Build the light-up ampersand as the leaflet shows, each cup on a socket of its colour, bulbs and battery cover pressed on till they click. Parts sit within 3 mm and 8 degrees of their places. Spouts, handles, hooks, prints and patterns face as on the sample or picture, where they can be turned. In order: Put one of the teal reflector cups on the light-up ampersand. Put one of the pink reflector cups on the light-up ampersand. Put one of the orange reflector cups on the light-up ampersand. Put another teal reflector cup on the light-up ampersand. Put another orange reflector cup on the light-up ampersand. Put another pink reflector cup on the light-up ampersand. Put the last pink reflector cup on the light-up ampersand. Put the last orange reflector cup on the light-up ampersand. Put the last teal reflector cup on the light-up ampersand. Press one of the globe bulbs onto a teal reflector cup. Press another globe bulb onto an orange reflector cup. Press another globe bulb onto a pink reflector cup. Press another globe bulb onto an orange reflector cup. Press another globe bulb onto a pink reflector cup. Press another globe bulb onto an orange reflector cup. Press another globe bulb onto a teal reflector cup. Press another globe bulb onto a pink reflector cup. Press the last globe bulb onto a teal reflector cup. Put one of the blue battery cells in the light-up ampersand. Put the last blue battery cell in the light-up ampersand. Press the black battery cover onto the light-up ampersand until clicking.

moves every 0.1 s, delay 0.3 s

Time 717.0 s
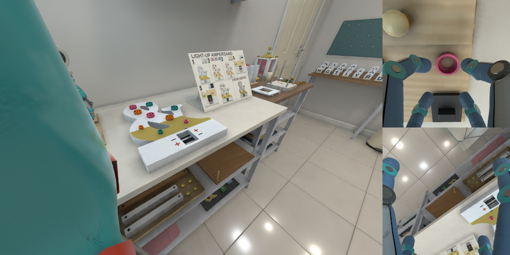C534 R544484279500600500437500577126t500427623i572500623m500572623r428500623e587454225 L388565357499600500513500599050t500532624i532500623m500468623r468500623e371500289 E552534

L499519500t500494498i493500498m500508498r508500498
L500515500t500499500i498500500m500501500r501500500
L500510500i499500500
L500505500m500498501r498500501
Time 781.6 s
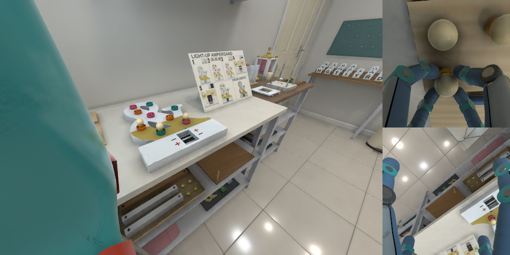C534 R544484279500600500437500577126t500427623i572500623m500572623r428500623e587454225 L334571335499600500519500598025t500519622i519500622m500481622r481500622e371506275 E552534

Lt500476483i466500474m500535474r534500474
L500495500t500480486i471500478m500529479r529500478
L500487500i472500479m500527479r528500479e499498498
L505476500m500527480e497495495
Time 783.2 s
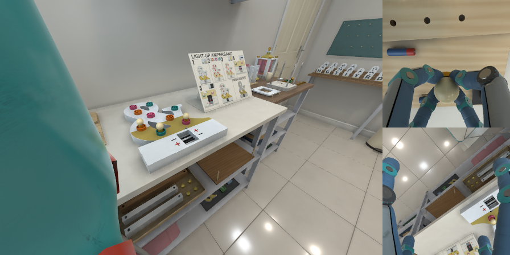C534 R544484279500600500437500577126t500427623i572500623m500572623r428500623e587454225 L375555345499600500519500598013t500514620i513500620m500487619r487500620e372509274 E552534

L556499512e504493533
L556499512e505490537
L555499512e511495539
L555499512e515496541
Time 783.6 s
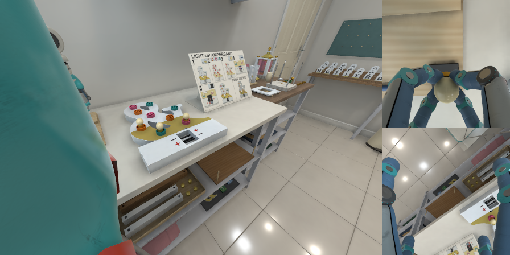C534 R544484279500600500437500577126t500427623i572500623m500572623r428500623e587454225 L399555351499600499519501598013t500514620i514500620m500487619r487500620e374509285 E552534

L554499512e519495542
L554498513
L554498513
L555499512e533502539
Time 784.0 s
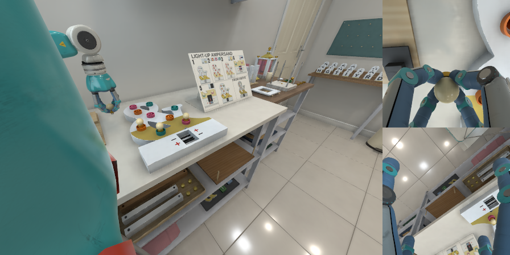C534 R544484279500600500437500577126t500427623i572500623m500572623r428500623e587454225 L424555357499600499519501598013t500514620i514500620m500487619r487500620e378506302 E552534

L555499512e535498538
L552499512
L549500512
L541502509
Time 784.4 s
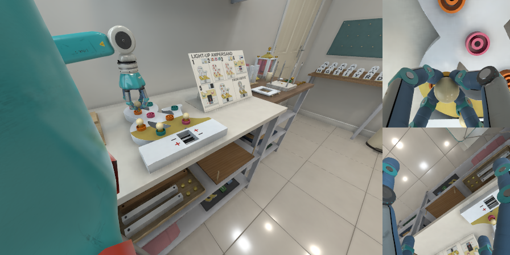C534 R544484279500600500437500577126t500427623i572500623m500572623r428500623e587454225 L448555363499600499519501598013t500514620i514500620m500487619r487500620e391506320 E552534

L530505507501500499500
L517505504t500480486i473500481
L507501501
hold
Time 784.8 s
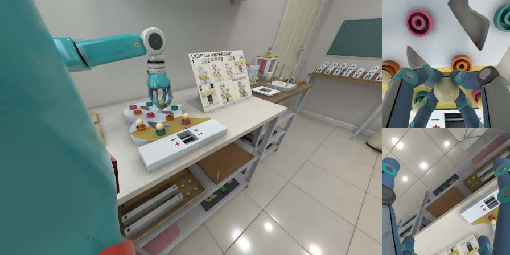C534 R544484279500600500437500577126t500427623i572500623m500572623r428500623e587454225 L469556368499600499520501598013t500514620i514500620m500487619r487500620e407509332 E552534

hold
hold
hold
hold
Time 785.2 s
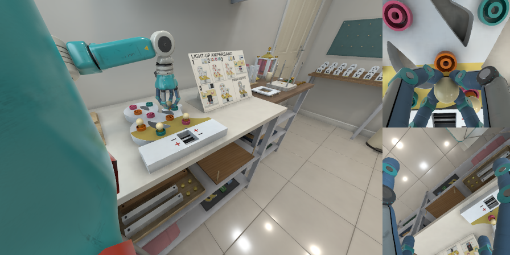C534 R544484279500600500437500577126t500427623i572500623m500572623r428500623e587454225 L474558369499600500520500598013t500514620i514500620m500487619r487500620e411510334 E552534

L498499499
hold
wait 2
L499510500
L499520501
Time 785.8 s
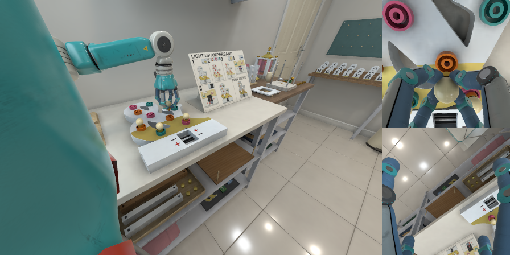C534 R544484279499600500437500577126t500427623i572500623m500572623r428500623e587454225 L473558369500600500520500598013t500514620i514500620m500487619r487500620e411510334 E552534

L499522501
L499517501
L500512500i474500482m500528478r527500481
L499509499
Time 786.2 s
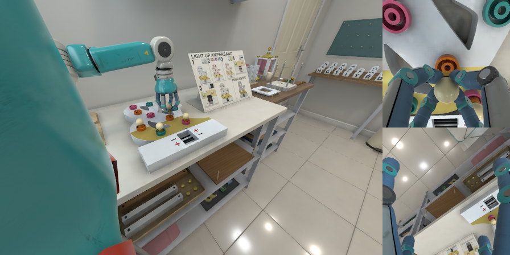C534 R544484279499600500437500577126t500427623i572500623m500572623r428500623e587454225 L473562369499600500520500598013t500514620i514500620m500487619r487500620e411512333 E552534

L499510499
L499512499
L499513499t500481488i472500479m500527480r528500479
hold
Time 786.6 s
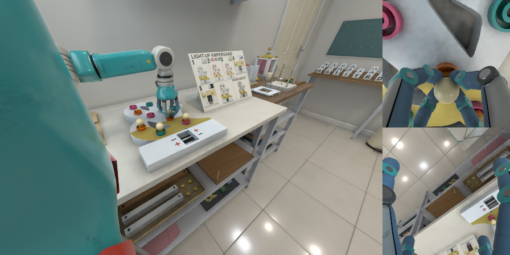C534 R544484279500600500437500577126t500427623i572500623m500572623r428500623e587454226 L473567370500600500520500598013t500514620i514500620m500487619r487500619e412514332 E552534

hold
L499505499t500490494i484500491m500515491r516500491
L499499499t500500499i499500500m500501500r501500500
L499498499t500501500i501500500m500499500r499500500
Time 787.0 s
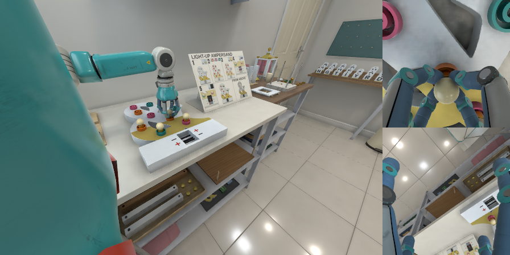C534 R544484279500600500437500577126t500427623i572500623m500572623r428500623e587455226 L473568370500600501520499598013t500514619i513500619m500487619r487500619e412514333 E552534

L499498499t500502500i502500500m500498500r498500500
Lt500503500i503500500m500497500r497500500
Lt500508501i509500501m500491501r491500501
Lt500512502i512500502m500489502r487500502
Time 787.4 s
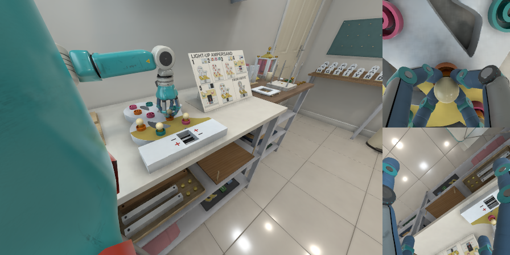C534 R544484279499600500437500577126t500427623i572500623m500572623r428500623e587454225 L473567369499600500520500598017t500516620i515500620m500485620r485500620e411513332 E552534

L499496500m500489503e501503499
L499489500t500506502i507500502r493500502
L498482499
L490475500t500501501i502500501m500497501
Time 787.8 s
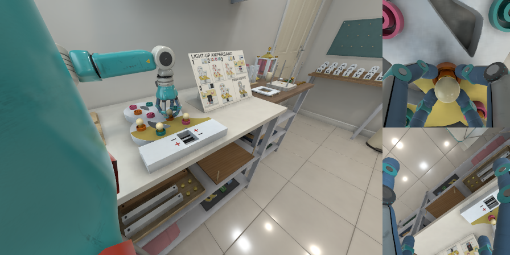C534 R544484279499600500437500577126t500427623i572500623m500572623r428500623e587454225 L473567369499600500520500598035t500525621i524500621m500477621r476500621e412513332 E552534

L479472500
L463478500
L451488500i501500500
L445495501
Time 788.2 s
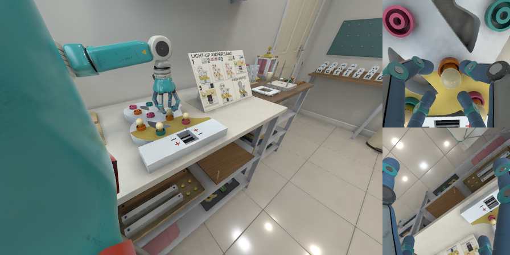C534 R544484279499600500437500577126t500427623i572500623m500572623r428500623e586454225 L470559370500600500520500598044t500529623i529500623m500471623r471500623e410511333 E552534

L445497502e466488476
L444499502r499500500e470492474
L444500502499500500500
L444499502
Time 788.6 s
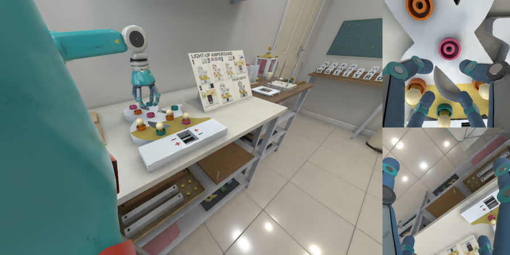C534 R544484279499600500437500577126t500427623i572500623m500572623r428500623e587454225 L449554370500600500519500598045t500529623i529500623m500471623r471500623e395503326 E552534

L444499502
L445499502500500501500
L444499503
L444499503
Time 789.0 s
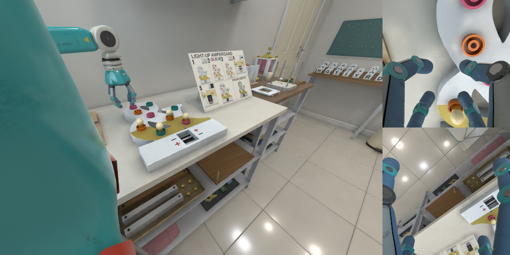C534 R544484279499600500437500577126t500427623i572500623m500572623r428500623e587454225 L425554371500600499519500598045t500529623i530500623m500471623r470500623e383499315 E552534

L445500502
L445499502
L444499503
L444500503
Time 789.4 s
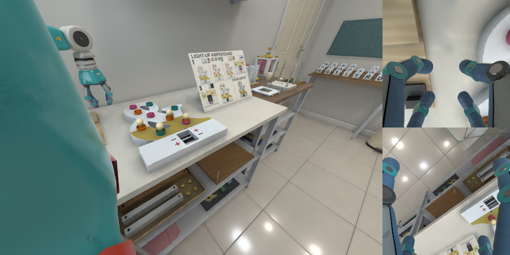C534 R544484279499600500437500577126t500427623i572500623m500572623r428500623e587454225 L400554371500600499519501598045t500529623i530500623m500471623r470500623e375495306 E552534

L445501503
L449504503
L455508502
L469513501
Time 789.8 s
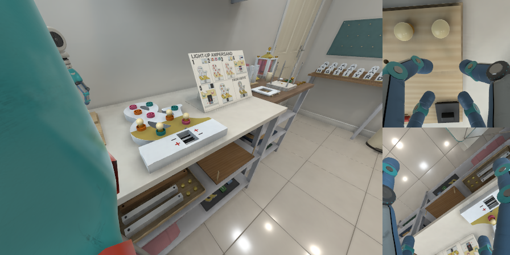C534 R544484279499600500437500577126t500427623i572500623m500572623r428500623e587454225 L376554372500600499519501598045t500529623i530500623m500471623r470500623e372492301 E552534

L482514501
L492509501
hold
hold
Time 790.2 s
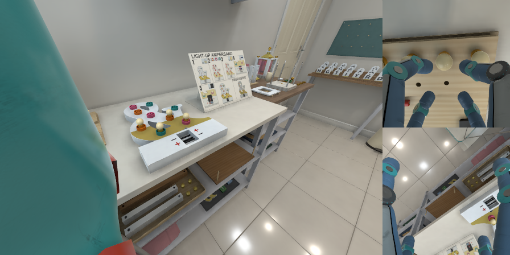C534 R544484279500600500437500577126t500427623i572500623m500572623r428500623e587454225 L360559372500600500519500598045t500529623i530500623m500471623r470500623e373492303 E552534

hold
hold
hold
L501499500
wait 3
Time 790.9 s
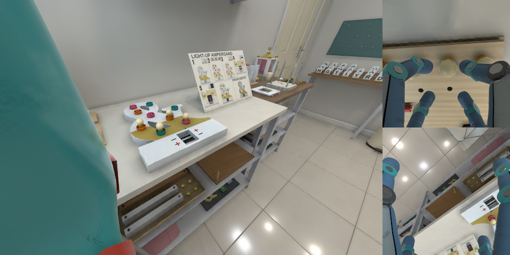C534 R544484279500600500437500577126t500427623i572500623m500572623r428500623e587454225 L358560373499600500519501598045t500529623i530500623m500471623r470500623e374493304 E552534

L500507500t500499500i499500500m500501500r501500500e503508501
L500516500t500491497i488500496m500512496r512500496
L500520500t500497500i497500500m500503500r503500500
L500518500t500493498i490500497m500510497r510500497
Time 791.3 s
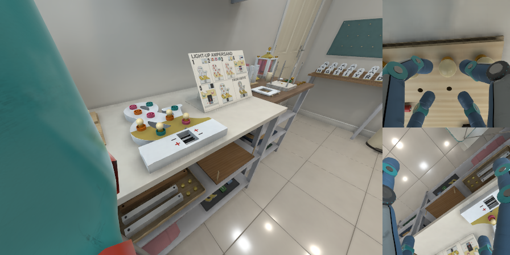C534 R544484279500600500437500577126t500427623i572500623m500572623r428500623e587454225 L359561373499600500519500598045t500529623i530500623m500471623r470500623e374493304 E552534

L500514500t500485494i479500491m500521490r521500491
L500510500t500497499i496500499m500504499r504500499
L499505500t500506502i507500503m500492503r493500503
L499503500t500510504i512500505m500488505r489500505
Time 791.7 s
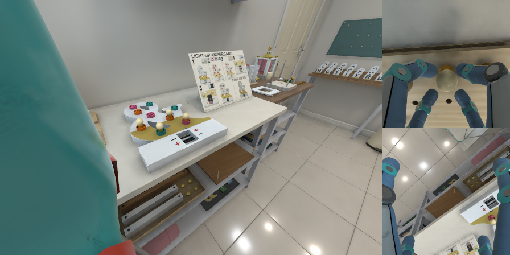C534 R544484279499600500437500577126t500427623i572500623m500572623r428500623e587454225 L359569373499600499519501598031t500523622i522500621m500478621r478500621e376498305 E552534

Li511500504m500489504r490500504
Lt500502501i504500501m500496501r496500501
Lm500501500r499500500
Li499500500m500502500r502500500
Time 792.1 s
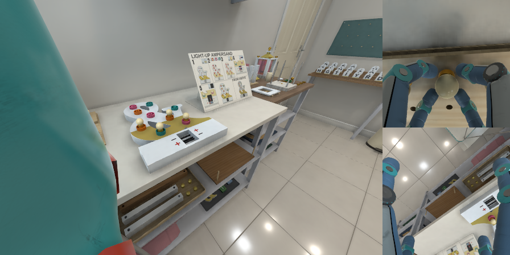C534 R544484279500600500437500577126t500427623i572500623m500572623r428500623e587454225 L359571373499600499519501598036t500525623i524500623m500475623r475500623e377499305 E552534

Lt500491500i491500500m500509500r509500500
Lt500488500i488500500m500512500r513500500
Lt500496499i495500498m500506498r506500498
Lt500488494i482500491m500519491r519500491
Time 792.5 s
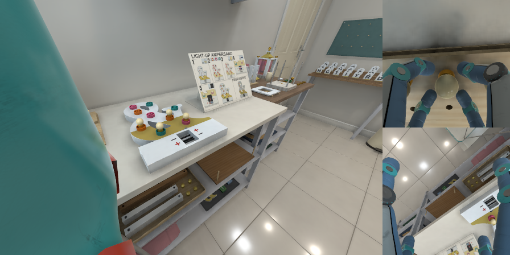C534 R544484279500600500437500577126t500427623i572500623m500572623r428500623e587454225 L359571373499600499519501598038t500526623i526500623m500474623r474500623e377499306 E552534

Lt500497499i497500499m500504499r504500499
Lt500487495i483500493m500517492r517500492
Lt500480488i472500482m500528481r529500481
Lt500475482i466500472m500535471r535500471
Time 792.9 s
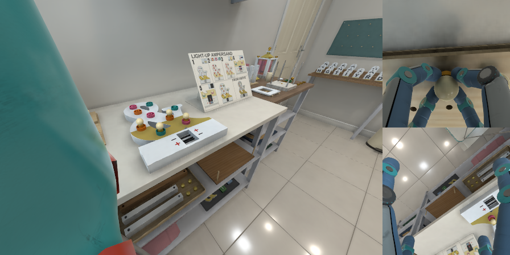C534 R544484279500600500437500577126t500427623i572500623m500572623r428500623e587454225 L359571373499600499519501598017t500516621i515500621m500485621r485500621e377499306 E552534

L500494500t500476483i467500473m500534472r534500472
L500486500i468500474m500533473
L504476500
L512468499
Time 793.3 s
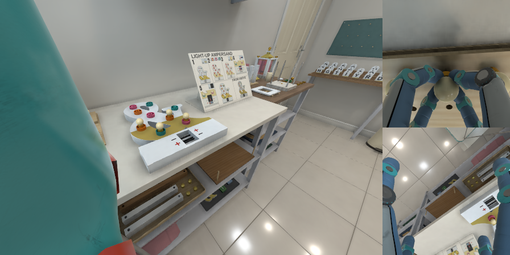C534 R544484279499600500437500577126t500427623i572500623m500572623r428500623e587454225 L359571372499600499519501598013t500513621i513500621m500487621r486500621e377499306 E552534

L526467498e492489492
L541474498
L551483499
L555491499
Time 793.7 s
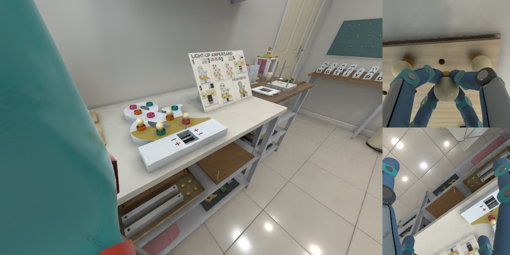C534 R544484279500600500437500577126t500427623i572500623m500572623r428500623e587454225 L363560373499600500519500598013t500513621i513500621m500487621r486500621e374495304 E552534

L556497499
L556499499
L555499500e510508514
L556499500e513510517
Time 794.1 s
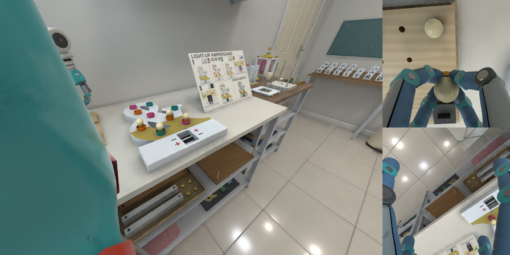C534 R544484279500600500437500577126t500427623i572500623m500572623r428500623e587454225 L385555373499600500519500598013t500513621i513500621m500487621r486500621e373493302 E552534

L556499500
L555498500
L555498500
L555499499
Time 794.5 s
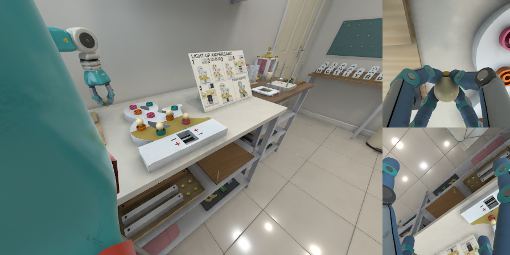C534 R544484279500600500437500577126t500427623i572500623m500572623r428500623e587454225 L409555374499600499519501598013t500513621i513500621m500487621r486500621e377496308 E552534

L553500500e525511523
L550501500e526513521
L541503500
L529505499
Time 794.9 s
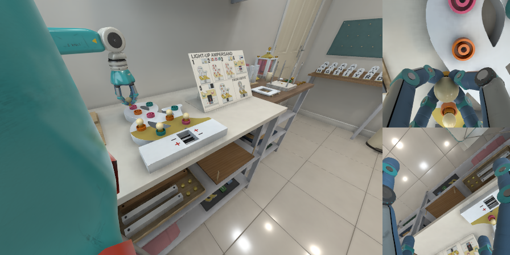C534 R544484279500600500437500577126t500427623i572500623m500572623r428500623e587454225 L433555374499600499519501598013t500513621i513500621m500487621r486500621e385499319 E552534

L517504499
L507501500
hold
L500499500501500499500
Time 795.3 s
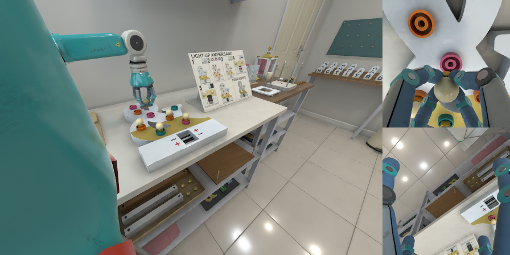C534 R544484279499600500437500577126t500427623i572500623m500572623r428500623e587454225 L450557374499600499519501598013t500513621i513500621m500487621r486500621e395503327 E552534

hold
Lt500477485i468499475m499533473r533499473
L498504500i468499475m499533473r533499473
L497515501i468499475m499533473r534499472
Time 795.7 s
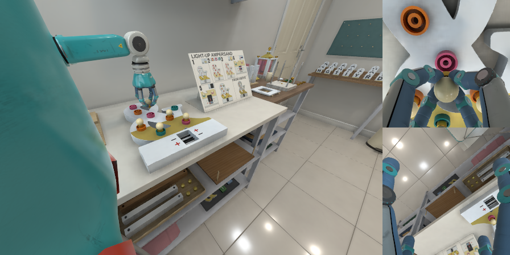C534 R544484279499600500437500577126t500427623i572500623m500572623r428500623e587454225 L451558374500600500519500598013t500513621i513500621m500487621r486500621e397504327 E552534

L498521502i468499475m499533473r534499472
L499519501i468499474m499533472r534499472
L500514500500500500500i468499474m499533472r534499472
L500511500i468499474m499533472r534499472
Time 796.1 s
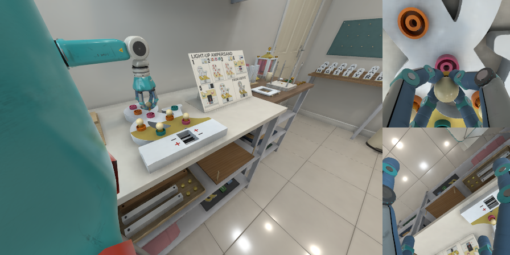C534 R544484279499600500437500577126t500427623i572500623m500572623r428500623e587454225 L450562375500600500519500598013t500513621i513500621m500487621r486500621e397505327 E552534

L500509499i468498475m499533474r533499473
L499513499i468498475m499533474r533498473
L499514499t500477484
L500514499
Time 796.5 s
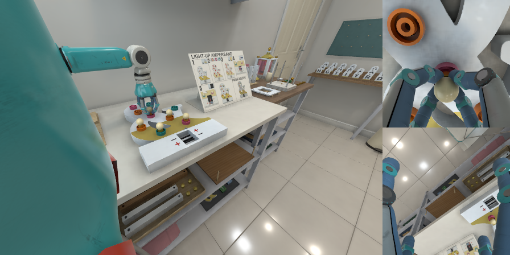C534 R544484279500600500437500577126t500427623i572500623m500572623r428500623e587454226 L450567376500600500519500598013t500513621i513500621m500487621r487500621e398508327 E552534

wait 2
L500506499t500488493i482500489m500519489r519500489
L500500499t500500501i499500500m500501500r501500500
L500499499t500501500i501500500m500499500r499500500
L500499499t500502500i502500500m500498500r498500500
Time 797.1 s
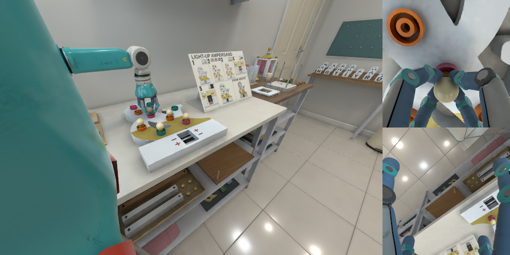C534 R544484279500600500437500577126t500427623i572500623m500572623r428500623e587455226 L450567376500600501519499598013t500513621i513500621m500487621r487500621e398508327 E552534

Lt500503499i502500499m500497499r497500499
Lt500508500i508500500m500492500r491500500
Lt500514501i514500501m500487501r486500501
L499496500t500511501i512500502r488500502
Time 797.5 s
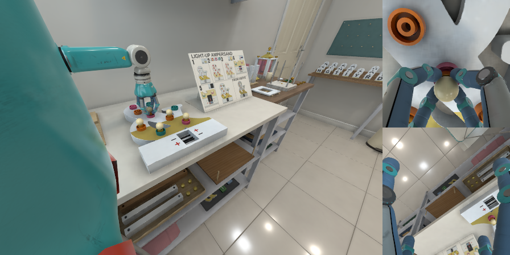C534 R544484279499600500437500577126t500427623i572500623m500572623r428500623e587454225 L450567375500600500519500598018t500516622i516500621m500484622r484500622e398507326 E552534

L499489499t500507501
L498481499m500496501e497495501
L489475501
L477473502
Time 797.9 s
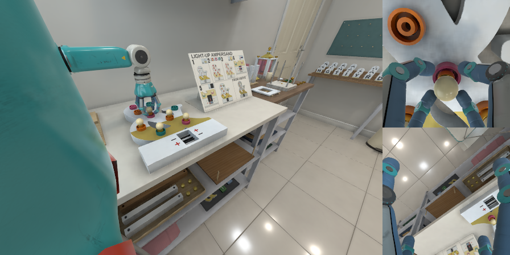C534 R544484279499600500437500577126t500427623i572500623m500572623r428500623e587454225 L450566375500600500519500598042t500528623i528500622m500473622r472500623e398507326 E552534

L461479503
L449489504
L444495504
L443498505
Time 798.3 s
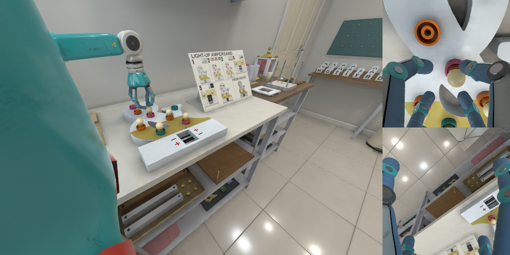C534 R544484279499600500437500577126t500427623i572500623m500572623r428500623e587454225 L443556376500600500519500598045t500529623i529500623m500471623r471500623e393502325 E552534

L444499505
L444499505e486496483
L443499506
L442500506
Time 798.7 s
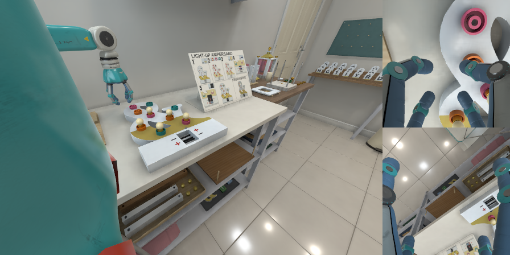C534 R544484279499600500437500577126t500427623i572500623m500572623r428500623e587454225 L419554377500600500519500598045t500529623i529500623m500470623r471500623e383496317 E552534

L444500506500501501500
L445501505
L448504505
L453508505
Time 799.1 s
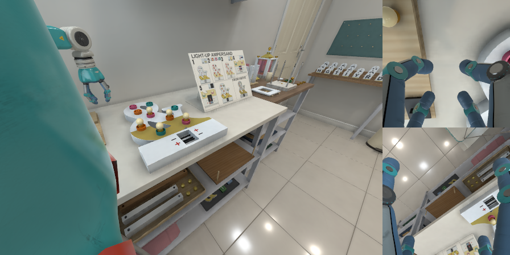C534 R544484279499600500437500577126t500427623i572500623m500572623r428500623e587454225 L394554379500600500519500598045t500529623i529500623m500470623r471500623e378494310 E552534

L467512504500500500500
L481514502
L492509501
hold
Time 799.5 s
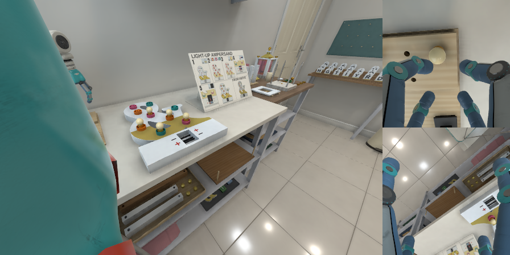C534 R544484279500600500437500577126t500427623i572500623m500572623r428500623e587454225 L373557381500600500519500598045t500529623i529500623m500470623r471500623e377492310 E552534

L500499500
hold
L500500500t500496500i497500500m500504500r504500500
L500508500t500493498i491500497m500510497r510500497
L500516500t500497500i498500500m500503500r503500500
L500519500t500492497i489500496m500511496r512500496
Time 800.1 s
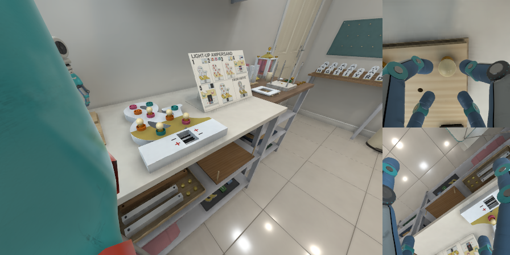C534 R544484279500600500437500577126t500427623i572500623m500572623r428500623e587454225 L370560381500600500519500598045t500529623i529500623m500470623r471500623e378494311 E552534

L500518500t500484493i478500490m500522490r522500490
L500515499t500502501i502500501m500498501r497500501
L500510499t500507503i508500504
L499508500t500512505i513500506m500487505r487500505
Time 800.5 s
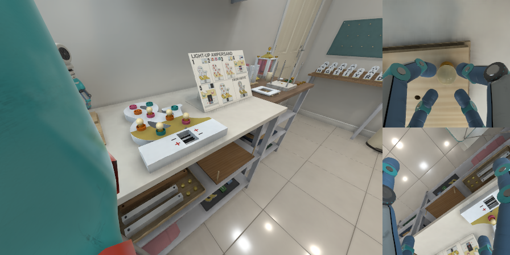C534 R544484279500600500437500577126t500427623i572500623m500572623r428500623e587454225 L370566381500600500520501598034t500524622i524500622m500477622r477500622e380497312 E552534

Lt500505502m500492503
Li502500501m500497501r498500501
Lt500499500
Lm500501500
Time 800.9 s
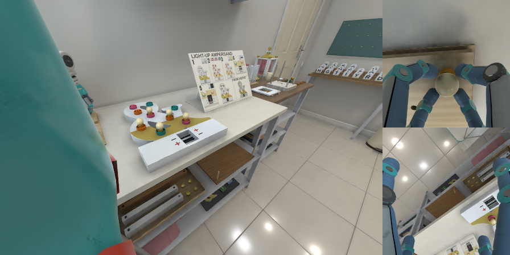C534 R544484279500600500437500577126t500427623i572500623m500572623r428500623e587454225 L370571381500600499520501598035t500525623i524500623m500477622r476500622e381499313 E552534

hold
Lt500491500i490500500m500509500r509500500
Lt500495499i494500498m500505498r505500498
Lt500487495i481500492m500518492r518500492
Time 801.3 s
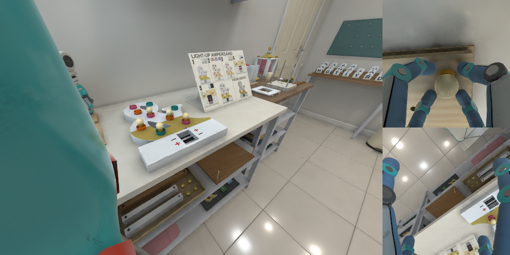C534 R544484279500600500437500577126t500427623i572500623m500572623r428500623e587454225 L370571381500600500520501598039t500526623i526500624m500474623r474500623e381499313 E552534

Lt500494500i494500500m500506500r506500500
Lt500497501i502500502m500501502r497500502
Lt500499500i498500499m500501500r502500500
Lt500488492i481500488m500519488r518500489
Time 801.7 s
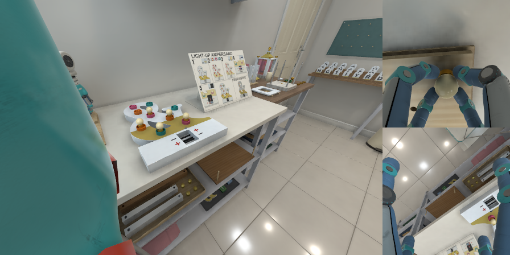C534 R544484279500600500437500577126t500427623i572500623m500572623r428500623e587454225 L370571381500600500520500598024t500519622i518500622m500481622r481500622e381499313 E552534

Lt500479485i469500476m500530477r531500477
L500495500t500478484i469500476m500531476r531500476e500502499
L500487499t500480486i471500478m500529478r529500478
L504478499
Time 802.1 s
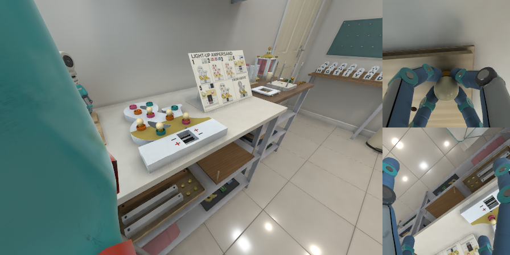C534 R544484279500600500437500577126t500427623i572500623m500572623r428500623e587454225 L370571381500600500520501598016t500515622i514500621m500485621r484500621e381499313 E552534

L510469499
L522468499
L537473498
L548481498
